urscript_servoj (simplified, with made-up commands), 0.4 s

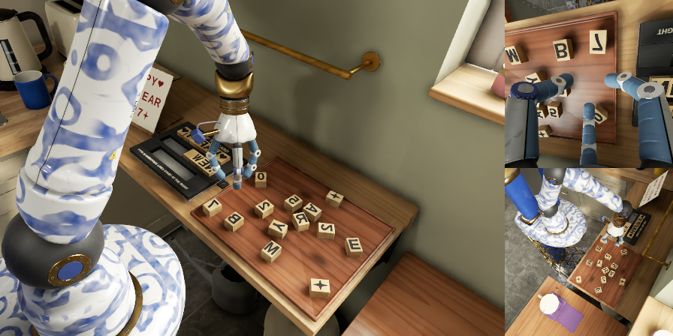R joints 7 26 26 111 -22 60 -21, 428 57 80, -16 -20 -97, 58 77 -25, 48, tips 0 -32 146, 28 16 146, -28 16 146. Torso joints 583. Base. Camera 20 -359 605, 57 51 -65, 69 -72 4
servoj([0.1172, 0.4495, 0.4506, 1.9454, -0.3798, 1.0444, -0.3732])
rq_move(169)
set_thumb([0.000, -0.032, 0.146])
set_index([0.028, 0.016, 0.146])
set_middle([-0.028, 0.016, 0.146])
set_torso([0.583])
set_base([0.000, 0.000, 0.0000])

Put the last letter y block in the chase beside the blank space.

servoj([0.2862, 0.4683, 0.3062, 1.9222, -0.2888, 1.0872, -0.2646])
set_base([0.000, 0.000, -0.0002])
